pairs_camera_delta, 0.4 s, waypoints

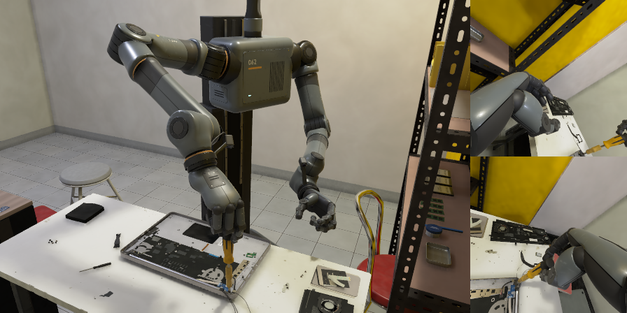R -16 153 710, 3 94 35, 54 28 -80, 7, tips 17 30 123, 25 62 124, 6 45 63, -14 43 56. L 193 162 926, -56 35 -75, -83 -29 47, 40, tips 16 -18 123, 26 -75 124, 6 -75 124, -13 -40 67. Camera 582, 1 -92 -38

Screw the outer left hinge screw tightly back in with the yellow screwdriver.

R: position x=-2 y=+1 z=+3 rotation rx=-0.4 ry=+31.9 rz=+13.4 grip=-7 thumb thumb_x=+3 thumb_y=+14 thumb_z=-4 index index_x=-1 index_y=-15 index_z=-6 middle middle_x=+0 middle_y=+0 middle_z=+0 ring ring_x=+0 ring_y=+0 ring_z=+0 | L: position x=+0 y=+1 z=+0 grip=+1 thumb thumb_x=+0 thumb_y=+0 thumb_z=+0 index index_x=+0 index_y=+0 index_z=+0 middle middle_x=+0 middle_y=+1 middle_z=+0 ring ring_x=+0 ring_y=+0 ring_z=-1
